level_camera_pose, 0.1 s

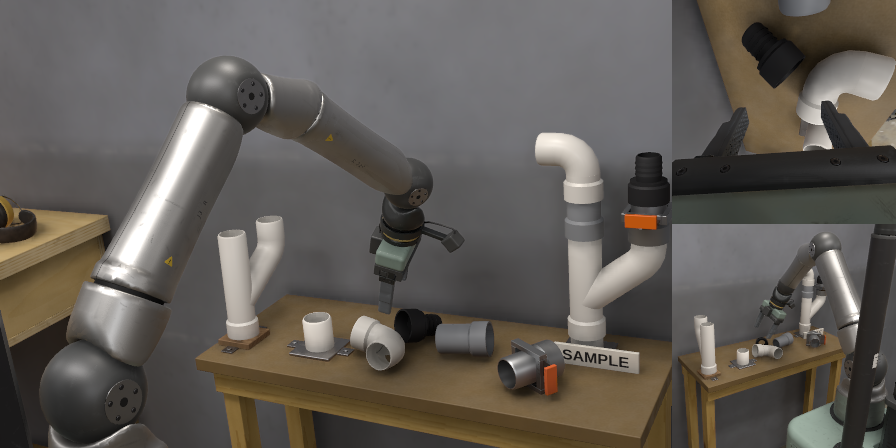R 36 565 1389, -15 91 38, -39 30 -87, 77. Base. Camera 1431, -3 30 95, 99 11 0
R509641597485591538461530413077 B500500500

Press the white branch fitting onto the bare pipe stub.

R498637597494593536479534408076
